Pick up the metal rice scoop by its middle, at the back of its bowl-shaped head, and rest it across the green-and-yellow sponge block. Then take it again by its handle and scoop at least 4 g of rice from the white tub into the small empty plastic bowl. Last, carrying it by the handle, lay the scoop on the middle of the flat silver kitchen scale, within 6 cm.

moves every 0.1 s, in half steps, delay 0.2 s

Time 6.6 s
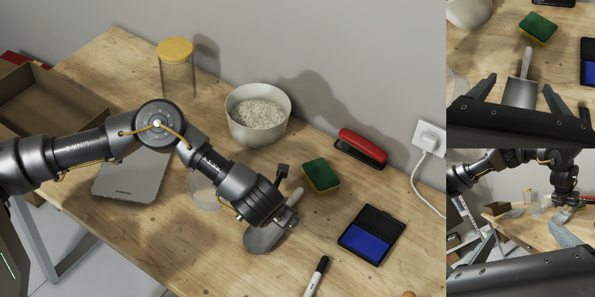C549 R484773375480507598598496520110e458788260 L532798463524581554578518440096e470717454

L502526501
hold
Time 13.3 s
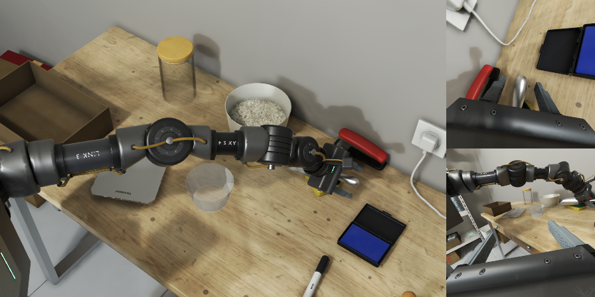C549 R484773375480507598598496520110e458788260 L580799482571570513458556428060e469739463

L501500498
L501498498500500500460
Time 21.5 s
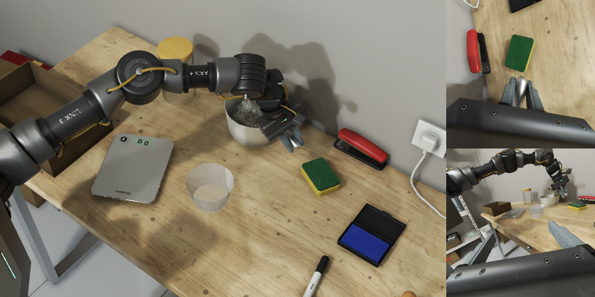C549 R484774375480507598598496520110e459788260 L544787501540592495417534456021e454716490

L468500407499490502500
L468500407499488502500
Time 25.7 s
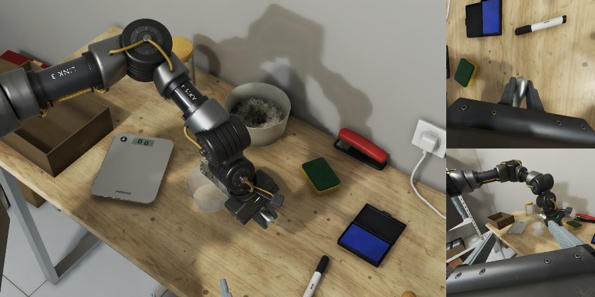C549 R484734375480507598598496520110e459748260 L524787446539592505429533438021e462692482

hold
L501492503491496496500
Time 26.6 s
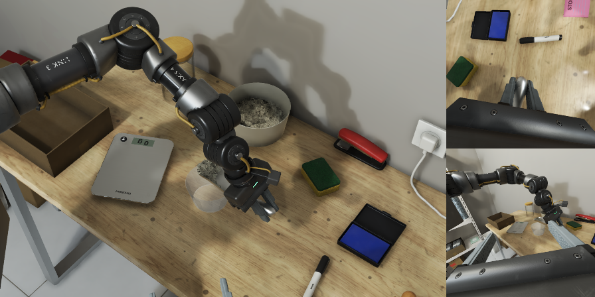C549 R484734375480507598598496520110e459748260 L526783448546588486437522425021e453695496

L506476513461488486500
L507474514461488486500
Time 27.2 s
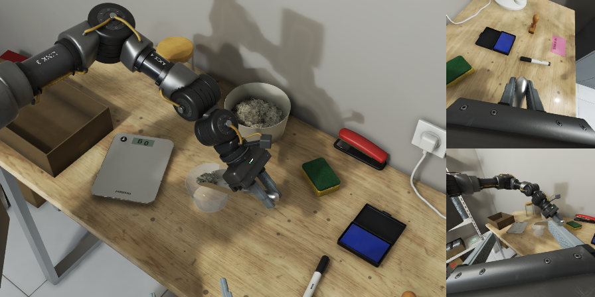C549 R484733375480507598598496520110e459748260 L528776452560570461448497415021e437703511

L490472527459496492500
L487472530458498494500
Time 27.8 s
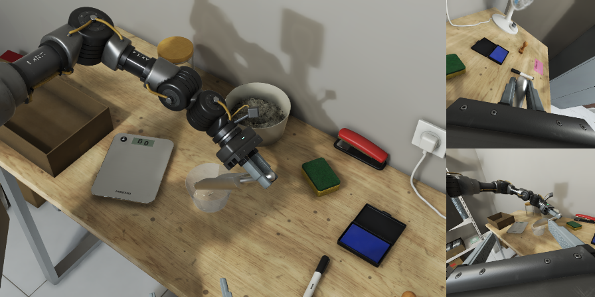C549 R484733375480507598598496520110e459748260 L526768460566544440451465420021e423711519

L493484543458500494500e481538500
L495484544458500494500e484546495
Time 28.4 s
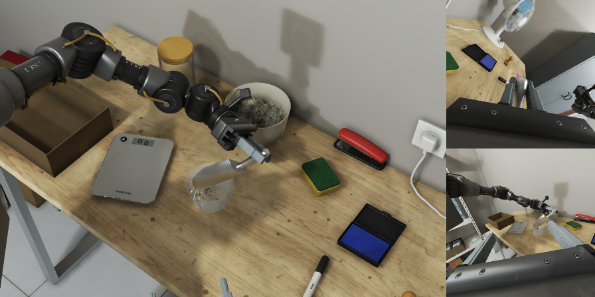C549 R484733375480507598598496520110e459748260 L523762473568508427447436444021e416726518

L493488551459500492500
L492490548461500494500
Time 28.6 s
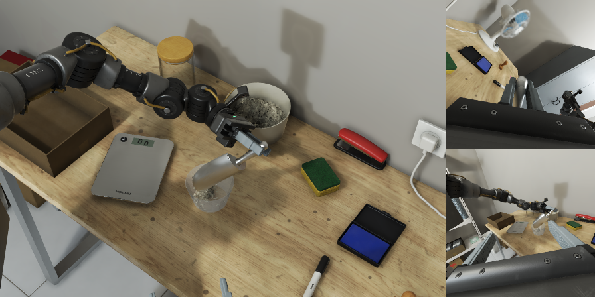C549 R484734375480507598598496520110e459748260 L523761477568499427446431451021e416729517

L494492539467498495500
L496494528476498496500
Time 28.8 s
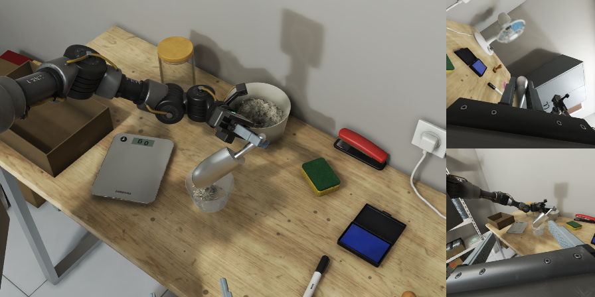C549 R484733375480507598598496520110e459748260 L522760483568484428444426463021e416740512

L497496515485500497500
hold
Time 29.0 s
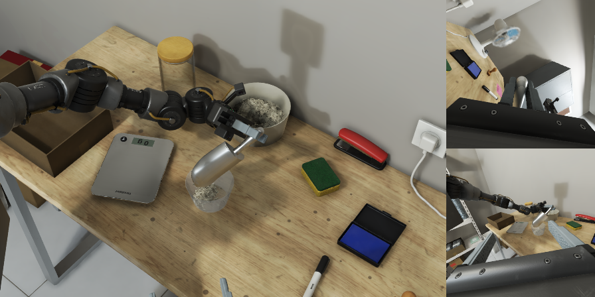C549 R484734375480507598598496520110e459748260 L521760486568478430443423470021e416742511

L502498501
hold
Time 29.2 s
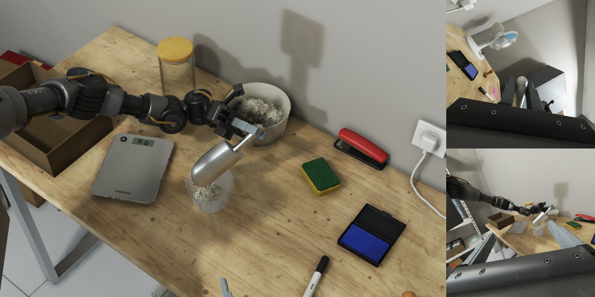C549 R484733375480507598598496520110e459748260 L521759489567472431442422475021e417746508

hold
hold
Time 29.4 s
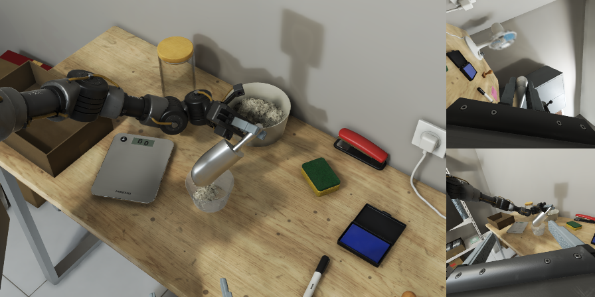C549 R484733375480507598598496520110e459748260 L521759488567472431442422475021e417746508

hold
hold
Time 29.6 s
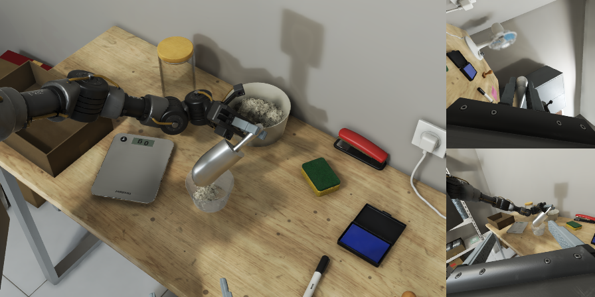C549 R484733375480507598598496520110e459748260 L521759488567472431442422475021e417746508

hold
L502488487509500501500
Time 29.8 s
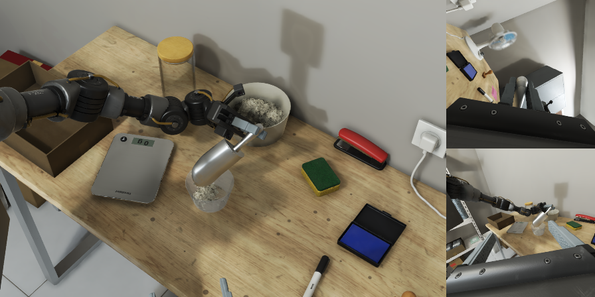C549 R484733375480507598598496520110e459748260 L521759488567472431442422475021e417746508

L505476474518500502500
L505462463528500504500
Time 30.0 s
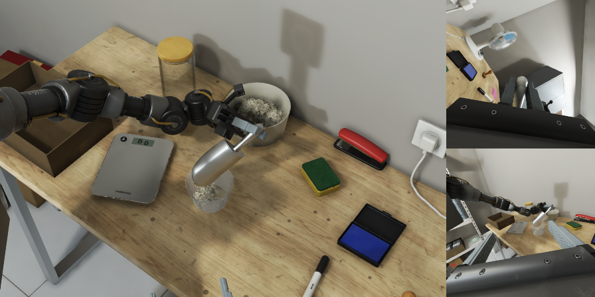C549 R484733375480507598598496520110e459748260 L521759488567472431442422475021e417746508

L504458454534500506500
L502454453541500508500
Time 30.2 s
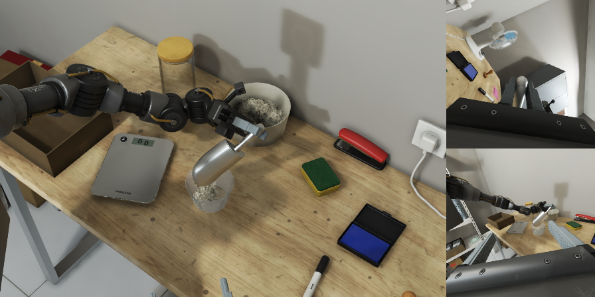C549 R484734375480507598598496520110e459748260 L522756485567478430443424469021e415738514

L499458454541500508500
L489472466541500508500
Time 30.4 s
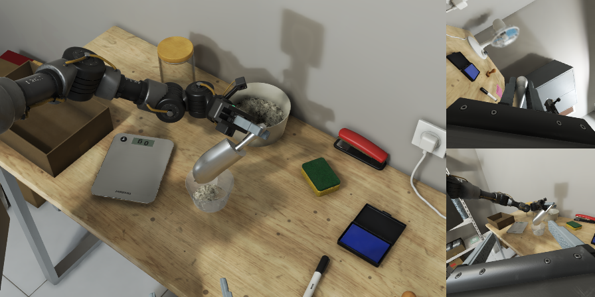C549 R484733375480507598598496520110e459748260 L522752481568488428444428460021e414728519

L477486477542498506500
L461506494542498506500
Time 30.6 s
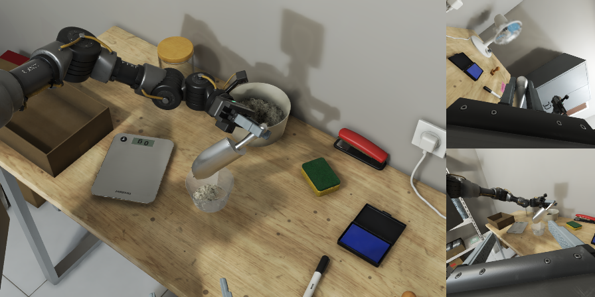C549 R484733375480507598598496520110e459748260 L522749477568497427446431452021e414723521

L447518504542496506500
L441528509539496506500
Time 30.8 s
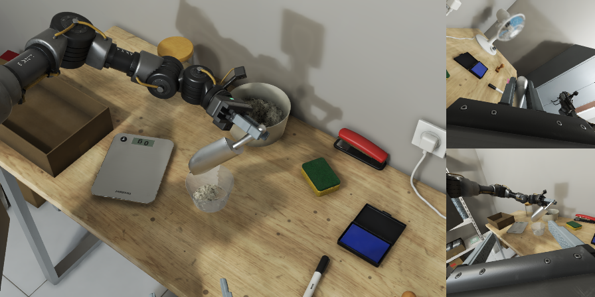C549 R484734375480507598598496520110e459748260 L520748475569511428448439440021e409713525

L440528511539496506500
L440530511540498505500
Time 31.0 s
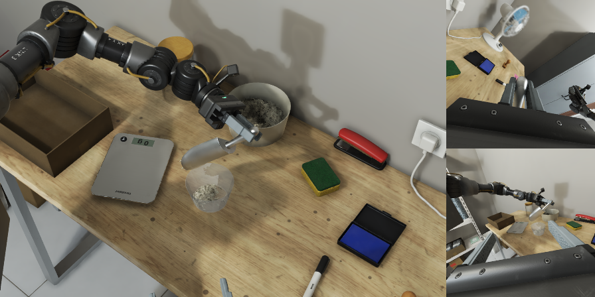C549 R484734375480507598598496520110e459748260 L516749475570519431449445434021e406710526

L442526512540496505500
L442528512540496505500
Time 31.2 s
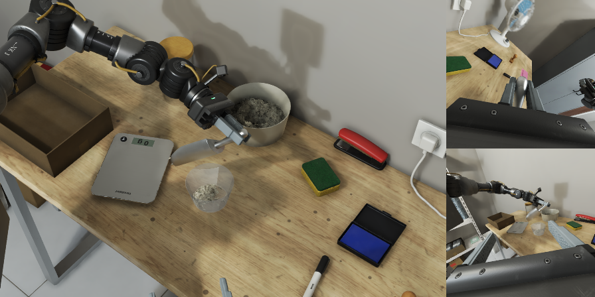C549 R484733375480507598598496520110e459748260 L508753477570532436451456424021e399706529

L441528514539496506500
L441528514539496506500
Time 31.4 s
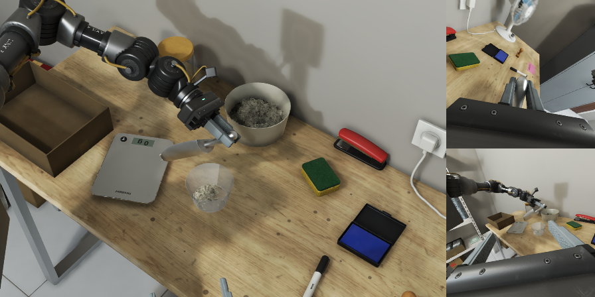C549 R484733375480507598598496520110e459748260 L503756478571541443453466418021e394703530

L441528514540496505500
L441526514540496505500
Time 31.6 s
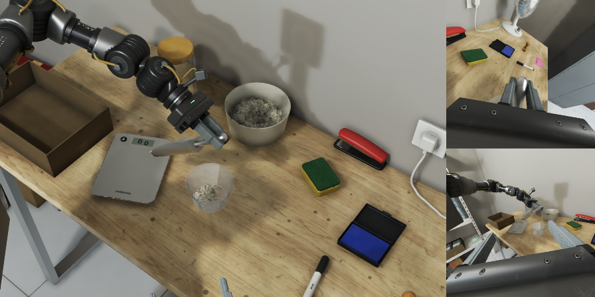C549 R484733375480507598598496520110e459748260 L498758479571548448454475415021e391703531

L441526514542496506500
L441526514539496506500
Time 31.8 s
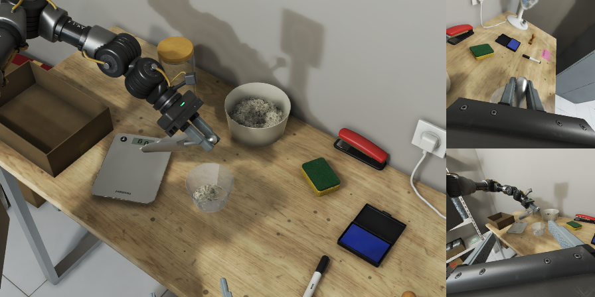C549 R484733375480507598598496520110e459748260 L492761480571555456456486411021e387701531

L441524516540496505500
L441526516540496505500
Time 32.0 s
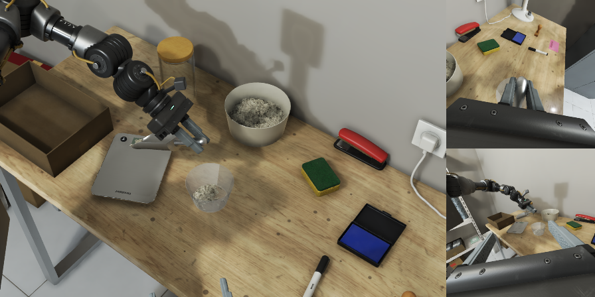C549 R484733375480507598598496520110e459748260 L486763482570562465457498410021e384701531

L440524515540494505500
L440524515539494506500
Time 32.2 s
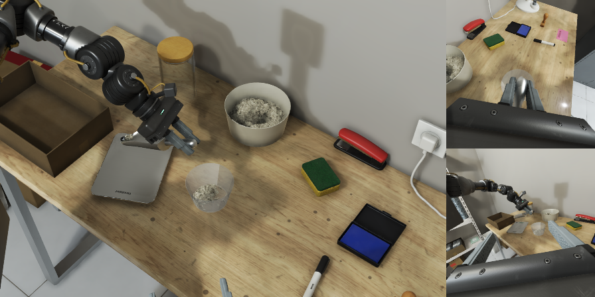C549 R484733375480507598598496520110e459748260 L479766484570568477459512410021e379700532

L441524516539496506500
L444534516537496505500
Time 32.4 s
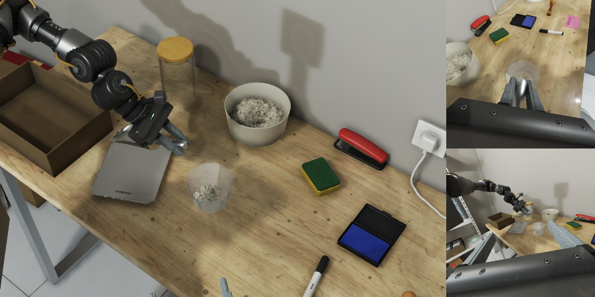C549 R484733375480507598598496520110e459748260 L473769485569571488460524411021e378700532

L451546513533496505500
L466560508524496504500
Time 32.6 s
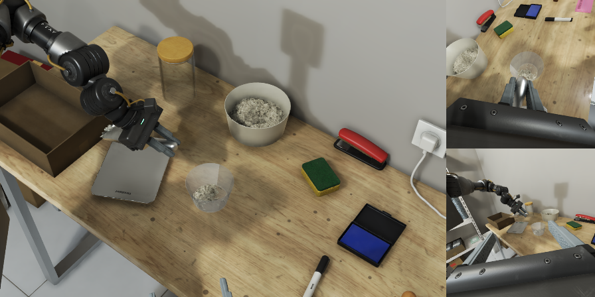C549 R484733375480507598598496520110e459748260 L468771487568574499460535415021e377700532

L481570504513498502500
L491578503506500502500
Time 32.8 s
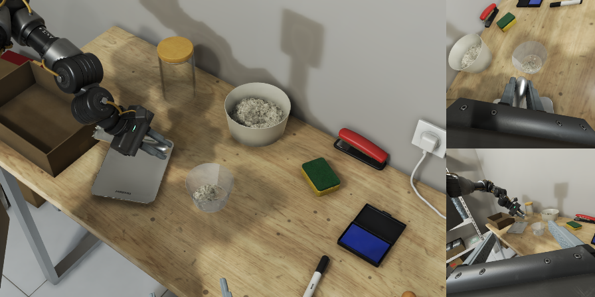C549 R484733375480507598598496520110e459748260 L463776488567574507461543418021e378702531

L496576502e527528496
L499572502e532530495
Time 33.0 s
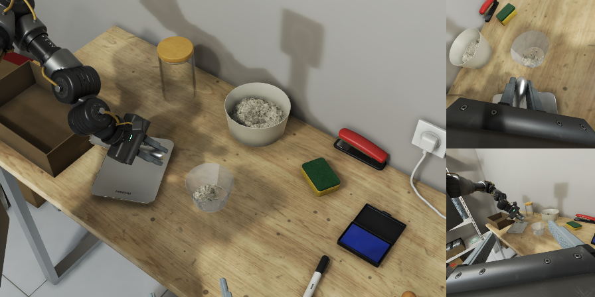C549 R484733375480507598598496520110e459748260 L462784488566574511462546420021e380705531

L500566500
L498554499
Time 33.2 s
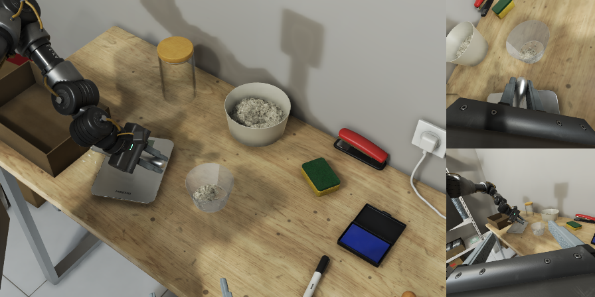C549 R484733375480507598598496520110e459748260 L461789489566574511461546420021e381706531

L498538499
L498518499
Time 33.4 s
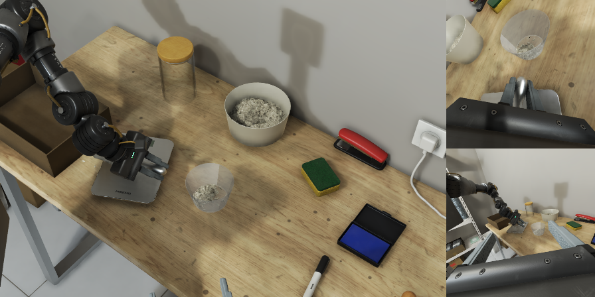C549 R484734375480507598598496520110e459748260 L461796489566574511461546420021e384709531

hold
hold
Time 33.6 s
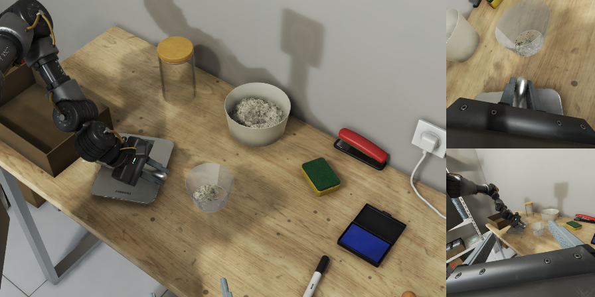C549 R484734375480507598598496520110e459748260 L461800489566574511461546420021e386712530

hold
hold
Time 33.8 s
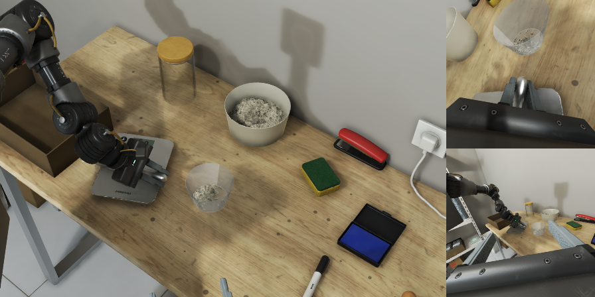C549 R484733375480507598598496520110e459748260 L461801489566574510461546420021e387712530

hold
L500500500
L500502500501500498510
L500504500501500498505
hold
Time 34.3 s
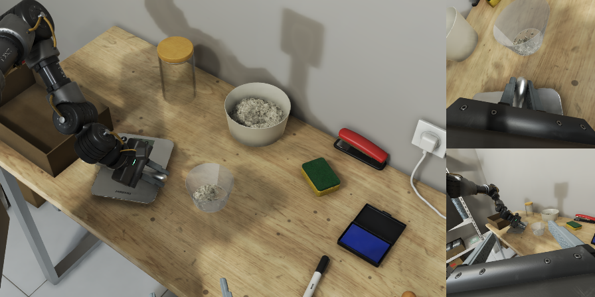C549 R484733375480507598598496520110e459748260 L461801489566574511461546420021e387712530

hold
L498498499499500502505
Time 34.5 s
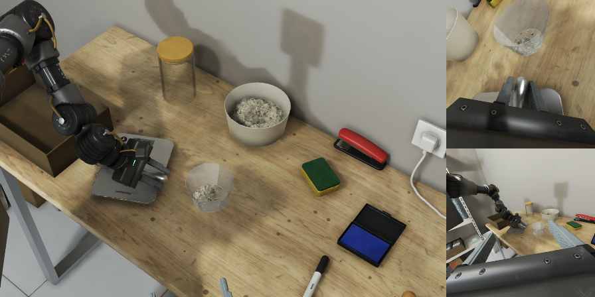C549 R484733375480507598598496520110e459748260 L461801489567573511462547420029e387713530

L495494497
L492484494500500500519
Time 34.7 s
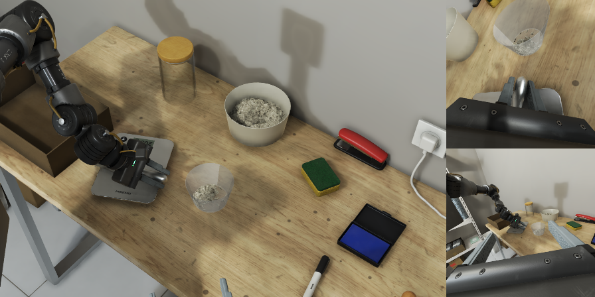C549 R484733375480507598598496520110e459748260 L461802489567574511462547420026e387713530

L481466490
L474446485500500500510
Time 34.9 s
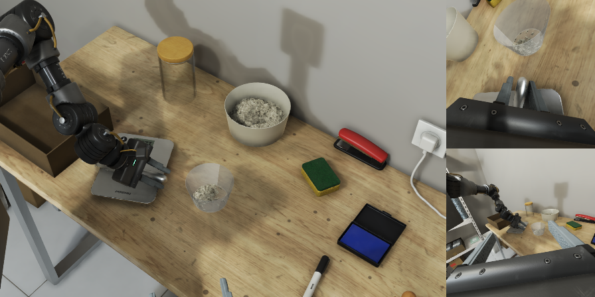C549 R484734375480507598598496520110e459748260 L461801488566574510461546420038e386712530

L474422488
L481408490500500500505
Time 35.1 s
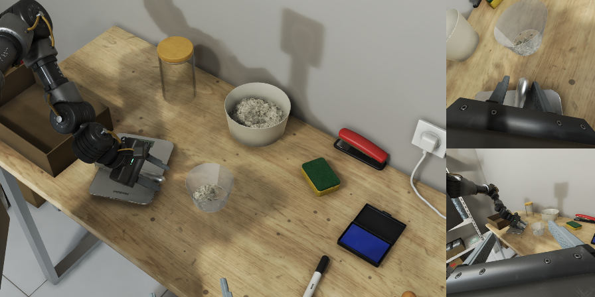C549 R484734375480507598598496520110e459748260 L460799488567574511461546420046e385711530

L488414492
L492436494
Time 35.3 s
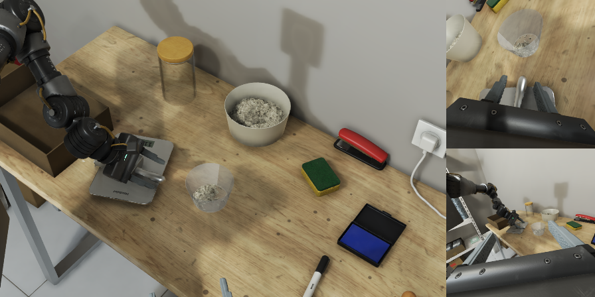C549 R484733375480507598598496520110e459748260 L456789486566574511461546420060e378705531

L496466499
hold
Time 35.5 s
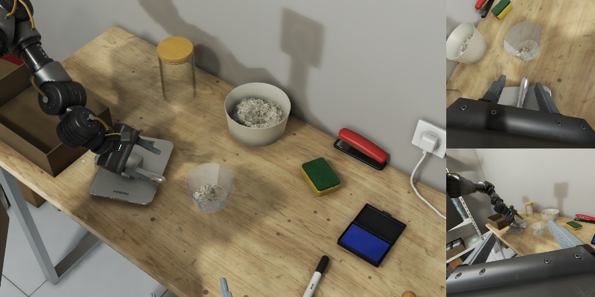C549 R484733375480507598598496520110e459748260 L455782485567574511461546420060e376703531

hold
hold
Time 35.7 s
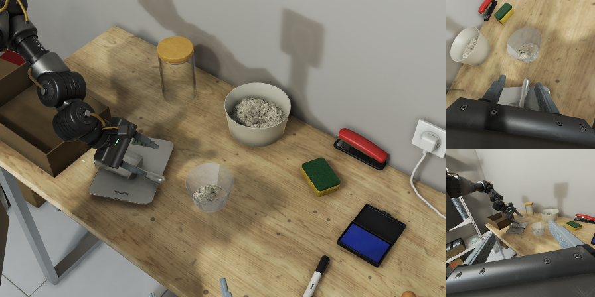C549 R484733375480507598598496520110e459748260 L455778485567574511461546420060e374701531

hold
hold
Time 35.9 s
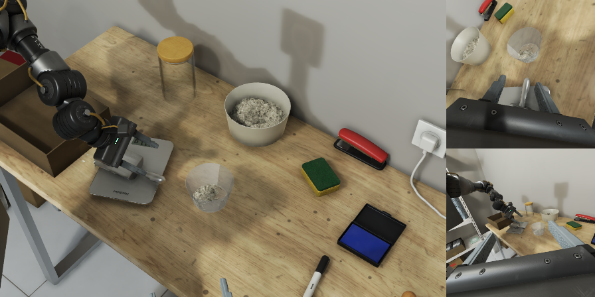C549 R484733375480507598598496520110e459748260 L455778485567574511461546420060e374701531

hold
hold
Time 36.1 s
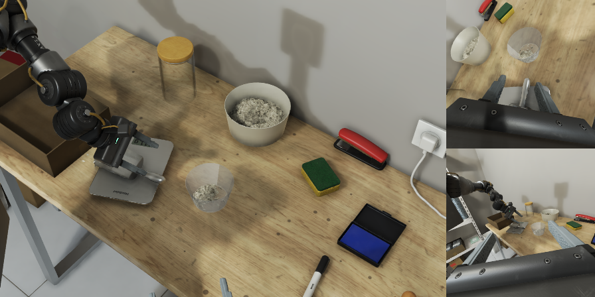C549 R484733375480507598598496520110e459748260 L455778485567574511461546420060e374701531

hold
hold
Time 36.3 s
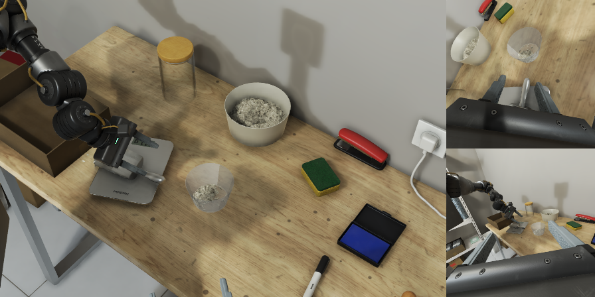C549 R484733375480507598598496520110e459748260 L455778485567574511461546420060e374701531

hold
hold
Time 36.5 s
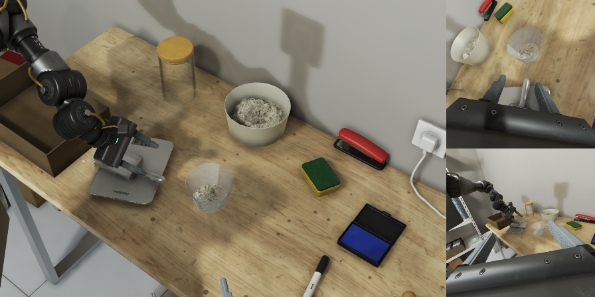C549 R484733375480507598598496520110e459748260 L455778485566574511461546420060e374701531

hold
hold
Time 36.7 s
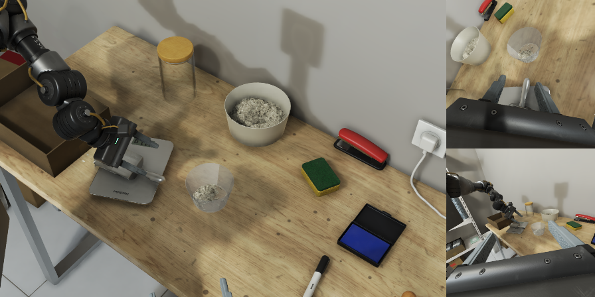C549 R484733375480507598598496520110e459748260 L455778485567574511461546420060e374701531

hold
hold
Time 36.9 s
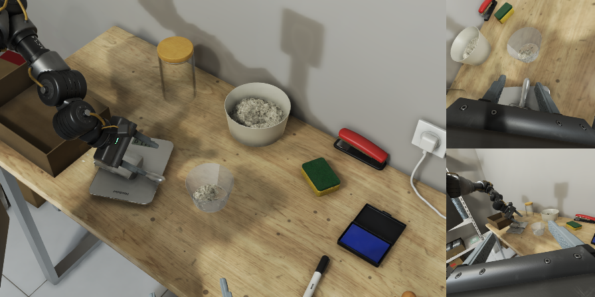C549 R484733375480507598598496520110e459748260 L455778485566574511461546420060e374701531

hold
hold
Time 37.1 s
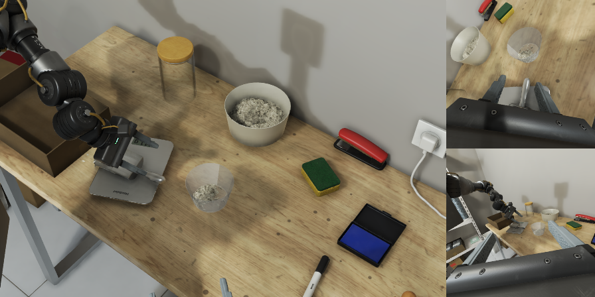C549 R484733375480507598598496520110e459748260 L455778485566574511461546420060e374701531

hold
hold
hold
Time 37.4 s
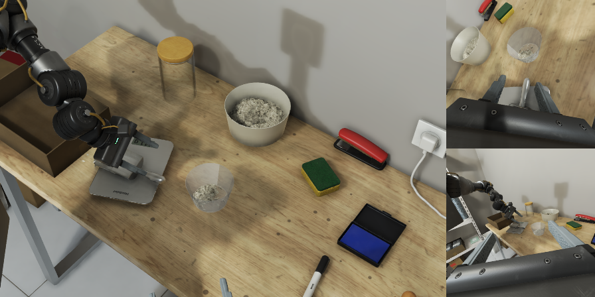C549 R484733375480507598598496520110e459748260 L455778485566574511461546420060e374701531

hold
hold
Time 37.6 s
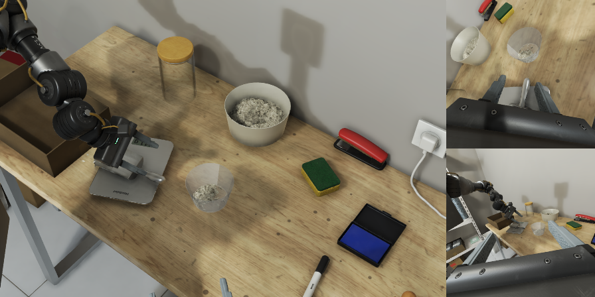C549 R484733375480507598598496520110e459748260 L455778485567574511461546420060e374701531

hold
hold
